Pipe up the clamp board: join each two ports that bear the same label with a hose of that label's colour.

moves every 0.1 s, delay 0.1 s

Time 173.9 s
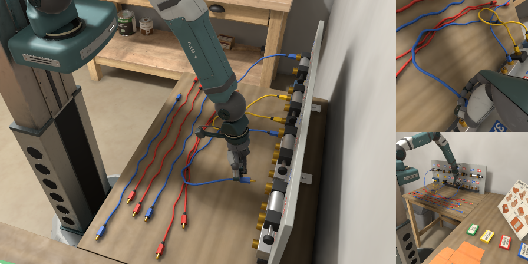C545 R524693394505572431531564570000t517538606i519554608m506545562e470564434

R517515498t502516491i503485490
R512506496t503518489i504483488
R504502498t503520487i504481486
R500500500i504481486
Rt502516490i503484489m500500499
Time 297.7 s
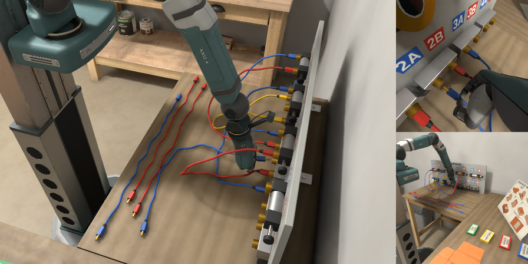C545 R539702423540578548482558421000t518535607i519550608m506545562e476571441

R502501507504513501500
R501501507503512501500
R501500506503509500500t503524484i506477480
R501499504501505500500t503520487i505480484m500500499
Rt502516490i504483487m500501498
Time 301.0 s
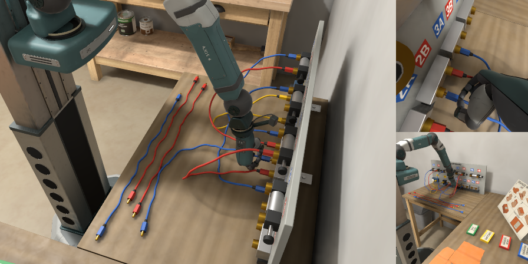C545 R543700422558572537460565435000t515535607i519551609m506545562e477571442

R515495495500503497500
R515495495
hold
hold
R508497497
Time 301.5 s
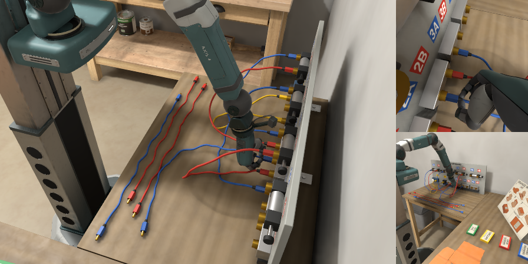C545 R544700422562571534458567439000t514535607i519551609m507545563e477571442

R505497498
R501499499
R498500500
hold
hold
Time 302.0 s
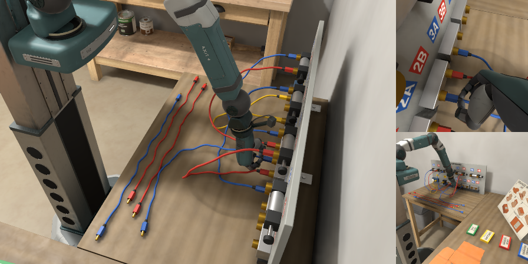C545 R544700422563570534459567438000t514535608i519551609m507545563e477571442

hold
R498500501t506524484i505479481m500500501
R497500501t505514492i502492491m500500504
Rt503500497i499509497m500499508
R496498500t503493500i498515498
R490492497500501500500t503492501i498516500m500500506
R484485496t502493501i498514501m500500502
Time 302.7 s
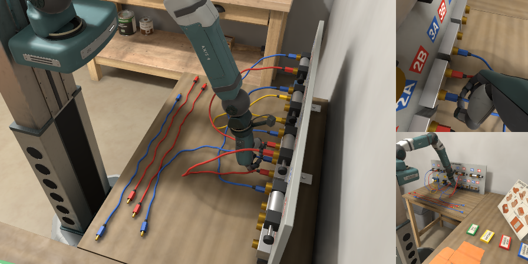C545 R544700422563570534459567438002t516533606i519557606m507544569e476570442

R480478506498496499500t500498499i498510500m500500502
R477475519497489499500i499505500m500500503
R478476529496485499500i500498500
R479479533495483499500i501495501
R479481530495482499500
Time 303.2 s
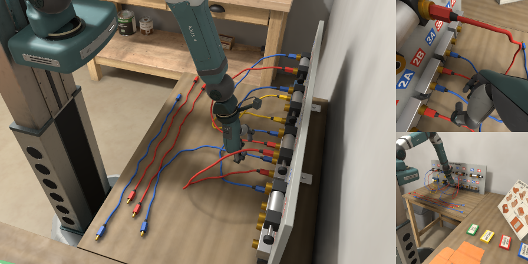C545 R533689428560571538468564431015t517527606i517571607m507544574e472555445

R478482524494482499500i500497500
R475484513493482499500
R472487500492483499500
R469491484490485499500
R466494472489486499500
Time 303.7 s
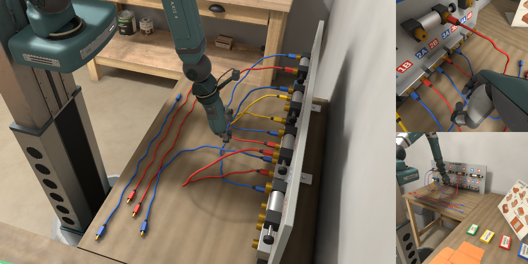C545 R519680437547575546495555417012t517528606i517566608m507544574e465543449

R464495467487486500500
R464495465487486501500
R464495465486487502500
R464495465486488502500
R464495465486488503500
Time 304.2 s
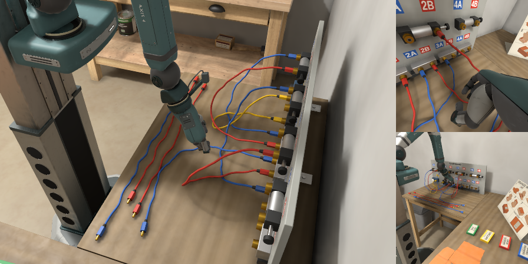C545 R500677420535585538518534408012t517528606i517566608m507544574e456538438

R465496466486488504500
R465496467486489505500
R465495467486489506500
R467496468486489507500
R469499471486489507500
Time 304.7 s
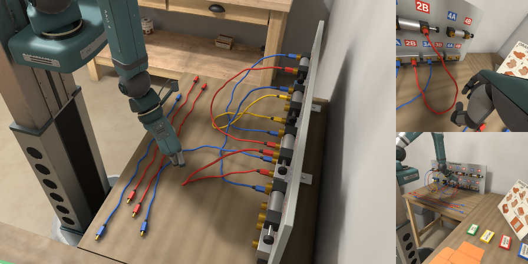C545 R481675402522595521536512407012t517528606i517566608m507544574e445536428

R474502475487489508500
R479504479487488508500
R484507482488488508500
R488510485488487508500
R491512488489487508500
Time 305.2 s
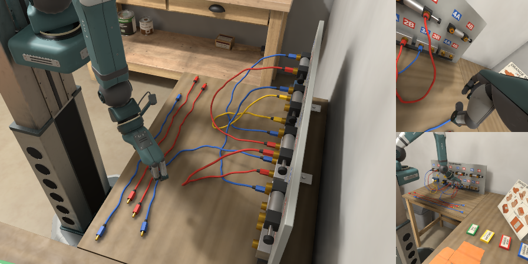C545 R468676389505600500555497417012t517528606i517566608m507544574e439538421

R493513491489487508500
R494514492489487508500
R495514492489487508500
R495514493489487509500
R495515493490487509500
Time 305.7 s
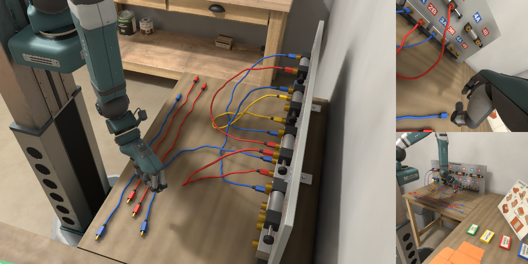C545 R464683383493597479575491434012t517528606i517566608m507544574e441546414

R495515492489488509500
R494514492489488509500
R494514493489488509500
R495515493489488509500
R495518493489489509500
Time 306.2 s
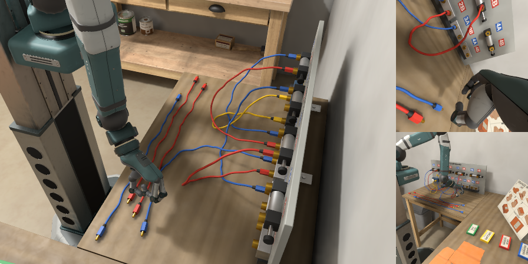C545 R461691378484589457589494455012t517528606i517566608m507544574e443556409

R495520494490490508500
R496524496494494506500
R499525498
R500516500
hold
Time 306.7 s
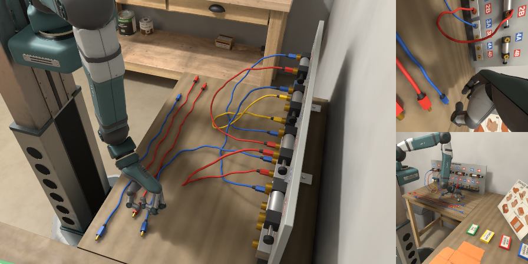C545 R459702375481580443595500468012t517528606i517566608m507544574e445570404

R500500501
hold
hold
R500507500503500502500
R500515500506500504500
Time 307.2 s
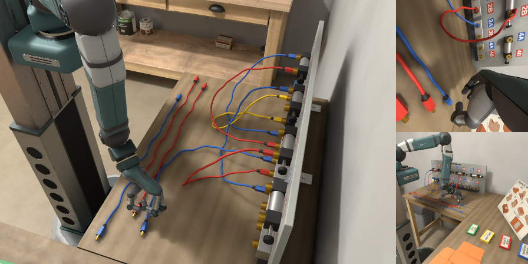C545 R459703375481580443595500468012t517528606i517566608m507544574e445571404

R500519500506500504500
R500520500505500503500
R500518500503500502500
R500515500
R500509501
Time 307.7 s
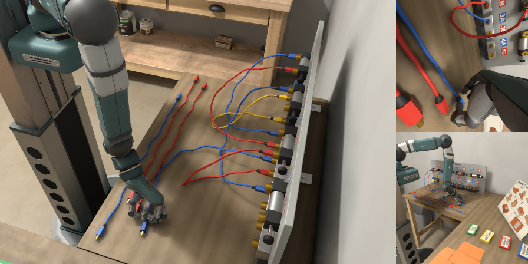C545 R458713375476583450595508469012t517528606i517566608m507544574e445576403

hold
hold
hold
Ri500500501
R500503500t501504501i500496501
R500504500
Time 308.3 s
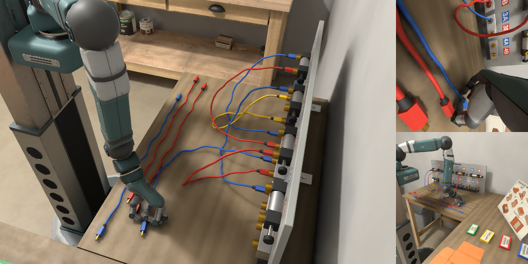C545 R458715375476583450595508469012t517527606i517565607m507544574e446578403

R499505501t501504500i501496501
Rt501503500i501496501
R497505501501500501500t501503500i501496501
Rt500498500i500496501
Ri500495500
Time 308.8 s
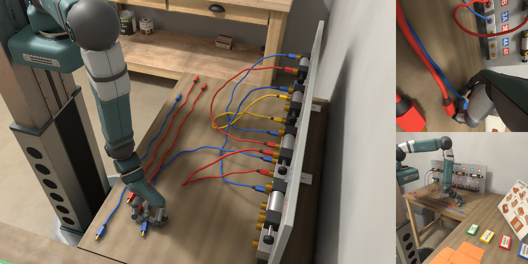C545 R459715375477583450595508468006t517532607i518562607m507544574e446579403

hold
R496505502i501495500
Rt501503499i500498500
Rt502511495i502492496m500500498
Rt503520490i503485491m500500497
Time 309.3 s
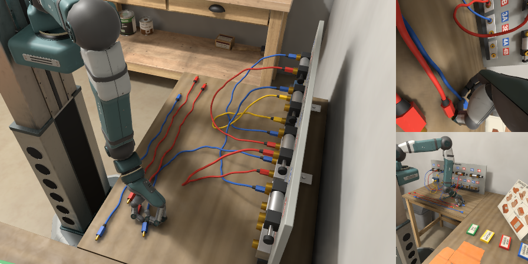C545 R459715375477584450595508468007t517530607i518559607m507544574e446579403

Rt504523486i505480487m500500497
Rt504520488m500500497
Rt503518490m500500497
Rt503518489i504482489m500500497
Rt503519489i504481489m500500497
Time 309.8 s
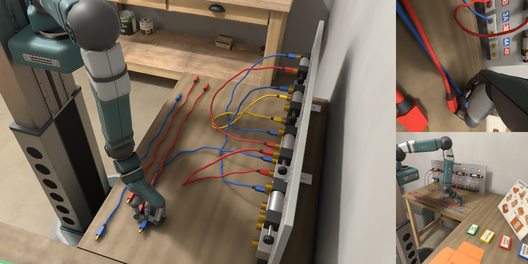C545 R459715375476584451595508469000t517539603i519555605m507544570e446579403

Ri504480488m500500497
hold
Rt504520487i505479487m500500497
hold
R498502500m500500497
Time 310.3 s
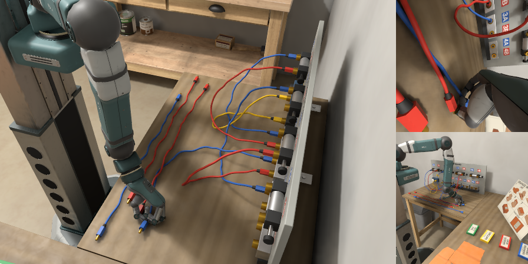C545 R459715375476584450595508469000t517539604i519555606m507544566e446579403

R498493502
R499482505500499501500t504521485i505479485m500501498
R503470509500496502500t504521486i505479486
R508464515500492504500t503517489i504482489m500501499
R514467520500488507500t503514492i503486492m500501498
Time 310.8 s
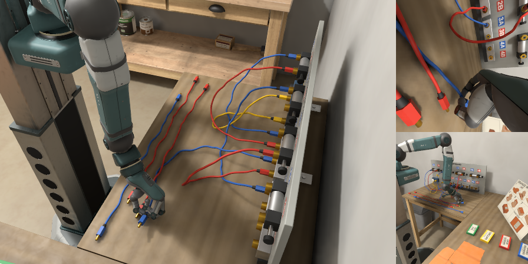C545 R459708377476583450595510471000t517538605i519554607m507545562e446571405

R518472522501486508500t503512493i503488493
R520476523501485508500t503515491i503485491m499500500
R520477523501484509500t503517489i504483489m500499501
R521477523500483509500t503514492i503487492m500500501
R523477523500484508500t502512494i502489494
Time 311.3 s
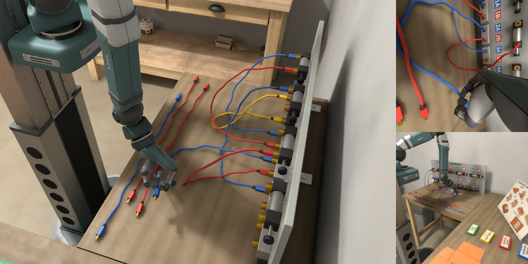C545 R468693389478581445597524497000t517538606i519554608m506545561e451553417

R524478523500484507500
R526479522500484507500t502513493i502488493m500500501
R528480521500484507500t502512493
R531481521500483507500
R534482521500483507500
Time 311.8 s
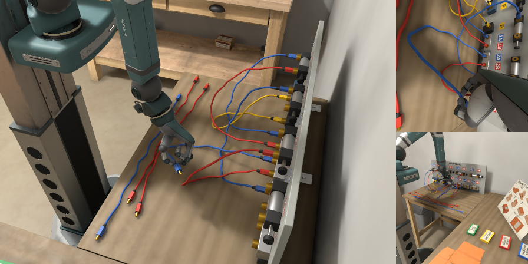C545 R482681400486578439589537526000t517537606i520554608m506546562e453540431

R537482520500483507500t502513492i501487492
R540482520500483507500t503516490i502485490
R542482520499483506500t503518488i503483488
R541484519499483506500t503520487i503481487
R539486518499484507500t504522485i505480485
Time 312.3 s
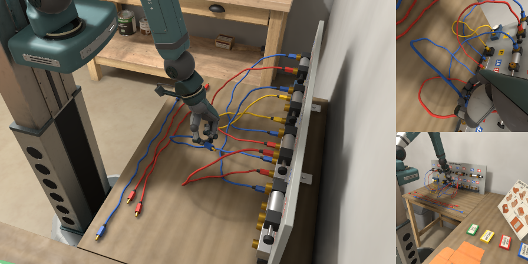C545 R502671410496576435571548551000t517537606i519554608m506546563e456535444

R536488515499484508500t504524483i505478483
R532491512499484508500
R528494509499484508500
R525496506499484508500
R526498503499485508500
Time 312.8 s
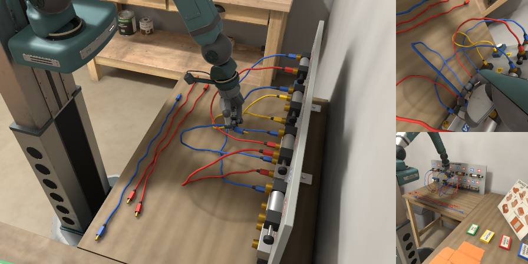C545 R521665417505574433544558568000t517538606i519554608m507546563e460536450

R528500500500487507500
R528502497500493504500
R524503494500497501500
R514502495
R505501498
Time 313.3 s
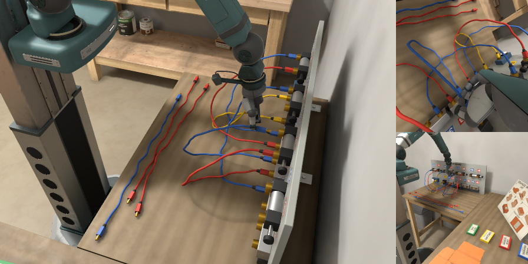C545 R535665416510575434525562574000t517538606i519554608m507546563e467545450

Rt504523484i505479484
Rt504519487i504482487m500500499
Rt503515491i503485491m500500498
Rt502512493i502488493
Rm500500499
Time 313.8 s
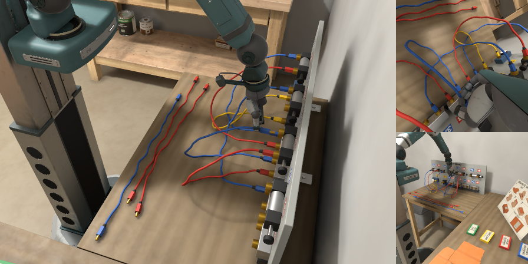C545 R536665416510574434525562574000t517538606i519554608m507546562e468546450

Rm500500501
hold
hold
hold
R502497502
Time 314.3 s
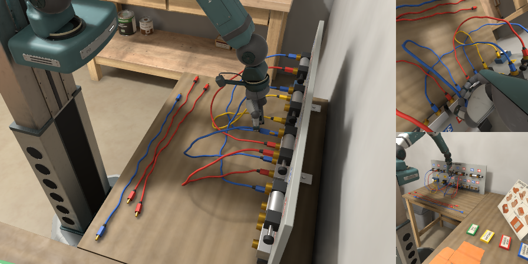C545 R536665416510574434525562574000t517537607i520554608m507546562e468546450

R505495504
R505496503
R503499501
R501500500
R501500499
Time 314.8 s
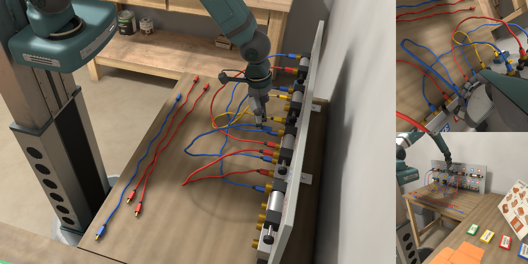C545 R538664417510575434525562574000t517537607i520554608m507546562e468546450

R502500499
R503500499
R505500499
R506499498
hold
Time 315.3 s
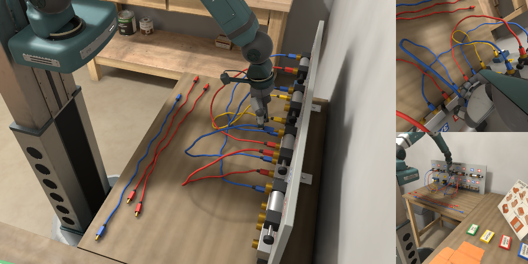C545 R540664416510575434525562574000t517537607i520554608m507546562e469547450

Rt502515491i501486491
Rt503517489i502484489
Rt503520487i503482487
Rt504522485i504480485
Rt504524483i505478483
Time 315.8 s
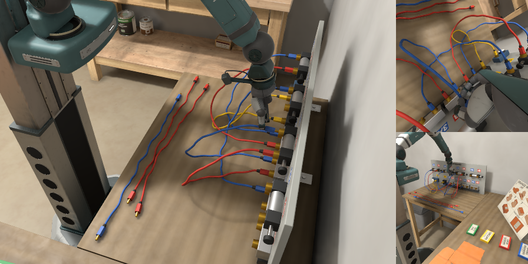C545 R540664416510575434525562574000t517538606i519554608m507546562e469547450

R503499499t505524482i506478482
R506500498
R509500497
R512499496
R512499495
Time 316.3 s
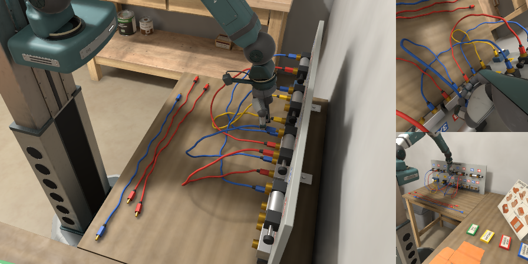C545 R541664416510575434525562574000t517538606i519554608m507546562e469548450

R514497494
R515497494
hold
R512498496
hold
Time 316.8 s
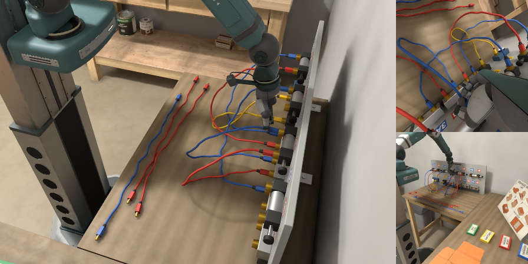C545 R543665415510575434525562574000t517538605i519554607m507546562e470550449

hold
hold
R508497498
R505498499
R502499501
R499499502
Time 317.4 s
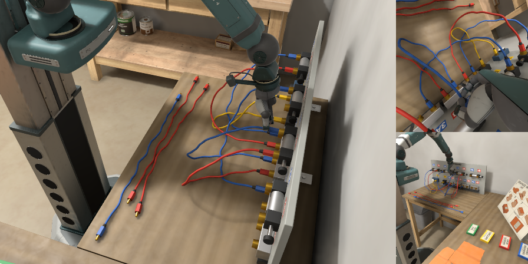C545 R543665415510575434525562574000t517538605i519554607m507546562e470550449

R499499501
hold
Rt504523485i505479485
Rt503519488i504482488
hold
Rt503515491i503486491m500500499
Rt502513493i502488493
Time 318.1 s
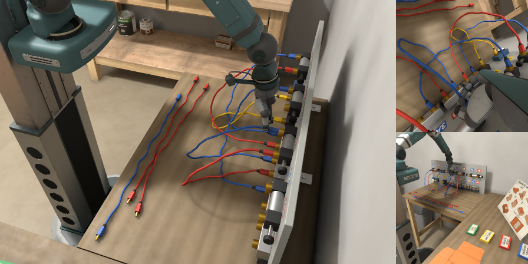C545 R542664415510575434525562574000t517538606i519554608m507546562e470549450

R499500500t502508495i501493495m500499502
R498500501t501498498i499504498m500499506
Rt500492500i498511500m500499509
R498499502t501490501i499512500m500499506
R499491507500499500500
R498483512500499499500m500500505
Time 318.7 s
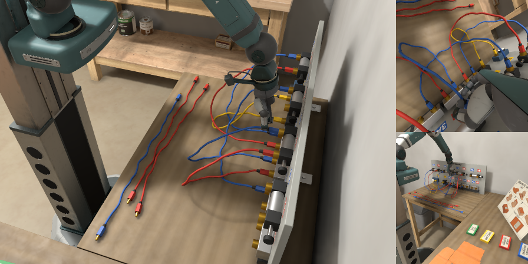C545 R542664416510575434525562574007t517531606i518563608m507544569e469548450

R488481512500504496500t500499500i500501500
R476483508501510493500i500499500
R464489500501514492500
R456495492502516492500
R453499488502517492500
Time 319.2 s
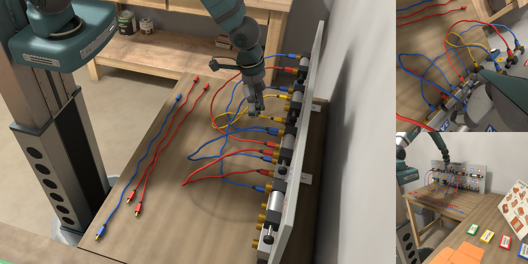C545 R532656420509574434539559571013t517527607i518566608m507544574e461536453

R454501487502517492500
R456505487502517493500
R459509486502516493500
R462513485501516492500
R463516485501517492500
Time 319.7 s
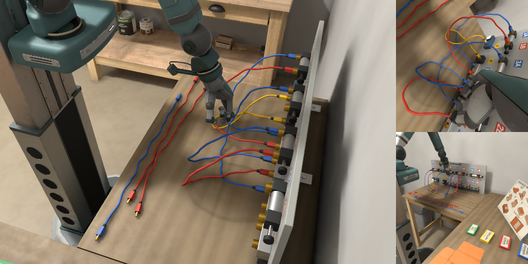C545 R508658414499576434567549556013t517527607i518566608m507544574e450527450

R465519484501517492500
R467522484501516492500
R468523484501516492500
R469523484501517492500
R469523485501517492500
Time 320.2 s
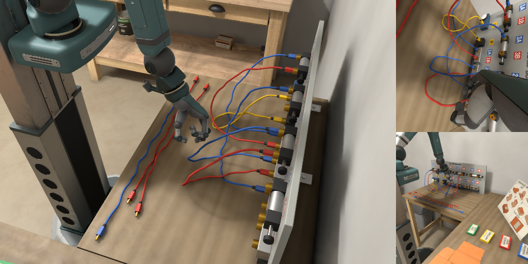C545 R489669406491578438588535532013t517527607i518566608m507544574e450531441

R469523485501516492500
R469523485500516492500
R469522485500516491500
R469522485500516491500
R470522485500516492500
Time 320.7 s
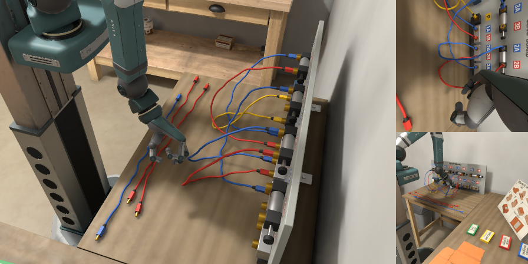C545 R473681399486581443598520503013t517527607i518566608m507544574e451543426

R470522485500516492500
R470522486500516491500
R472524487499515491500
R475526488499513493500
R484527492500508496500
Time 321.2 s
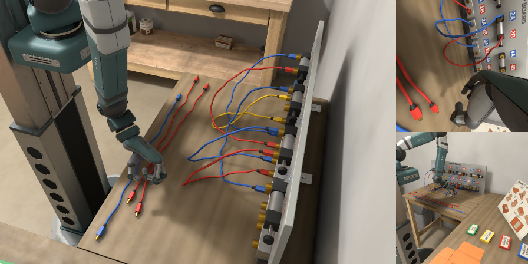C545 R457694392483583448596504474013t517527607i518566608m507544574e448560411

R493525497500504498500
R498516499
hold
hold
hold
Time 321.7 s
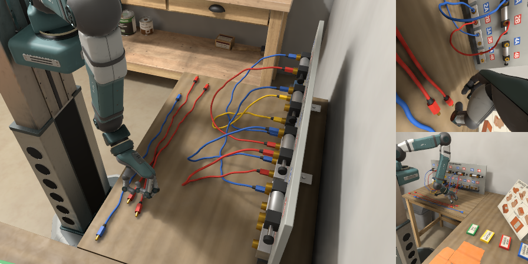C545 R453704390482584449594500466013t517527607i518566608m507544574e447572405

hold
R500508495499502498500
R499516489498504495500
R499520487498505495500
R499520489498504495500
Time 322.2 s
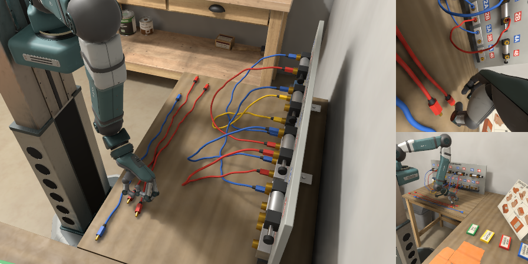C545 R453707388483584448593496463013t517527607i518566608m507544574e446576404

R501517494
R504512498
R507506499500499500500
R510502499500498500500t501501500
R511500499500498500500
